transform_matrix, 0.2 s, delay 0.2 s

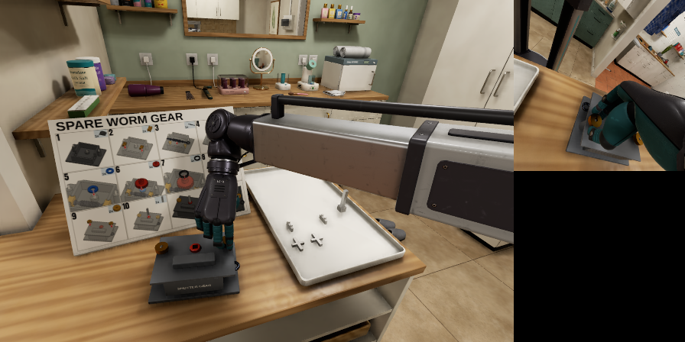R 346 546 911, 0 0 -100, -100 2 0, 21, tips 15 25 122, 24 62 123, 6 61 123, -8 31 78, -18 32 70. Base. Camera -37 476 1297, 87 3 -50, 6 -100 4
matrix: -0.016 -1.000 0.002 0.346 -1.000 0.016 0.000 0.546 0.000 -0.002 -1.000 0.911; gripper: 0.021; thumb: 0.015 0.025 0.122; index: 0.024 0.062 0.123; middle: 0.006 0.061 0.123; ring: -0.008 0.031 0.078; little: -0.018 0.032 0.070
base: 0.000 0.000 0.000

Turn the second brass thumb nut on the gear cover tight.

matrix: -0.632 -0.775 0.000 0.347 -0.775 0.632 0.001 0.547 -0.001 0.001 -1.000 0.911; gripper: 0.003; thumb: 0.017 0.039 0.118; index: 0.022 0.057 0.122; middle: 0.006 0.054 0.120; ring: -0.008 0.030 0.074; little: -0.016 0.031 0.066
